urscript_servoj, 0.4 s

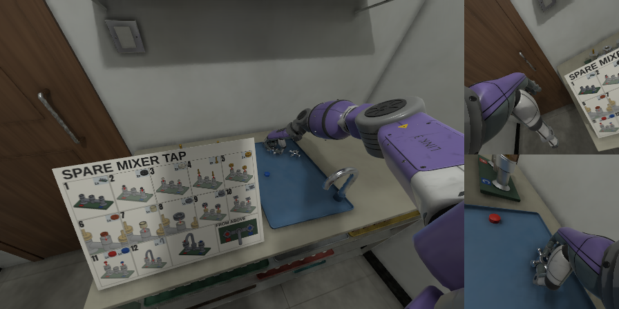R joints 111 52 -126 45 157 -39 -68, 602 -447 6, 0 0 -100, 88 48 0, 10, tips 18 29 106, 18 64 108, 6 45 63, -10 42 56. L joints 101 79 -39 131 84 -96 47, 401 291 319, 0 0 -100, -100 0 0, 96, tips 15 12 123, 21 -106 124, 4 -106 125, -13 -107 122. Torso joints 443. Base. Head -24 41. Camera 159 -35 485, 69 -31 -66, -41 -91 0
servoj([1.9345, 0.9055, -2.2016, 0.7828, 2.7456, -0.6883, -1.1839]) # right
rq_move(229) # right
set_thumb([0.018, 0.029, 0.106]) # right
set_index([0.018, 0.064, 0.108]) # right
set_middle([0.006, 0.045, 0.063]) # right
set_ring([-0.010, 0.042, 0.056]) # right
servoj([1.7644, 1.3858, -0.6789, 2.2780, 1.4736, -1.6740, 0.8212]) # left
rq_move(0) # left
set_thumb([0.015, 0.012, 0.123]) # left
set_index([0.021, -0.106, 0.124]) # left
set_middle([0.004, -0.106, 0.125]) # left
set_ring([-0.013, -0.107, 0.122]) # left
set_torso([0.443])
set_base([0.000, 0.000, 0.0000])
set_head([-0.4213, 0.7148])

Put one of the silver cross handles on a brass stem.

servoj([2.0567, 0.9563, -2.2085, 0.9349, 2.5705, -0.6702, -1.0087]) # right
rq_move(255) # right
set_thumb([0.018, 0.032, 0.105]) # right
set_index([0.018, 0.058, 0.105]) # right
set_ring([-0.010, 0.043, 0.056]) # right
servoj([1.7621, 1.3879, -0.6798, 2.2790, 1.4732, -1.6710, 0.8209]) # left
